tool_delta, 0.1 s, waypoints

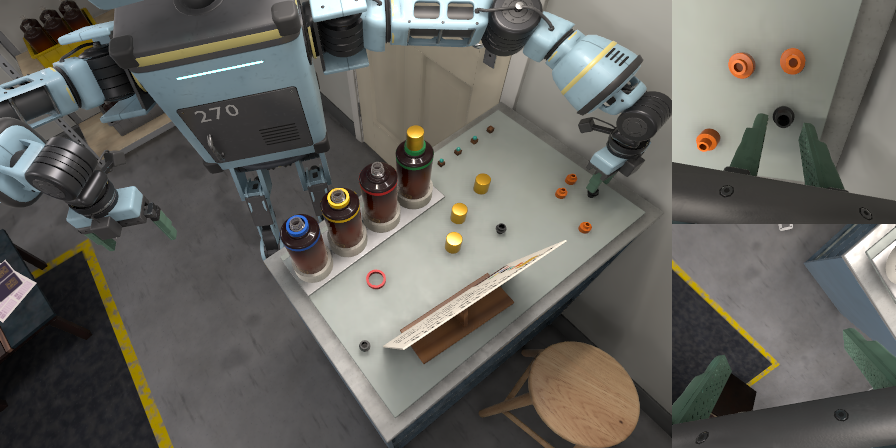R -457 623 377, 0 100 0, 99 0 13, 110. L 495 846 573, -1 100 0, 85 0 52, 32. Base. Camera 910, -12 85 51, 99 14 0

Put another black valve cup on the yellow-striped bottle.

R500500500500500500500 L499500502499500500500 B500500500
